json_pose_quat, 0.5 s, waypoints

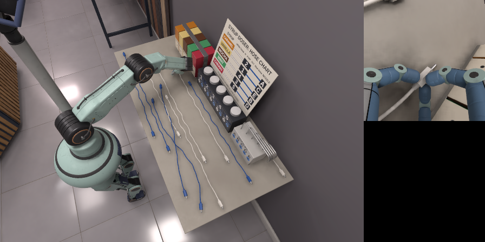R 619 382 31, 2 66 -75, 87 36 34, 12, tips 0 -16 132, 9 6 129, -13 8 132. Base. Camera 246 -564 1086, 20 45 -87, 91 -40 -1
{"arm": {"position": [0.619, 0.382, 0.031], "rotation": [0.171, -0.472, -0.808, -0.310], "gripper": 0.012, "thumb": [0.000, -0.016, 0.132], "index": [0.009, 0.006, 0.129], "middle": [-0.013, 0.008, 0.132]}, "base": [0.000, 0.000, 0.000]}

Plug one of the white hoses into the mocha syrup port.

{"arm": {"position": [0.619, 0.382, 0.056], "rotation": [0.170, -0.472, -0.809, -0.308], "gripper": 0.011, "thumb": [0.000, -0.015, 0.131], "index": [0.011, 0.006, 0.130], "middle": [-0.012, 0.005, 0.131]}}
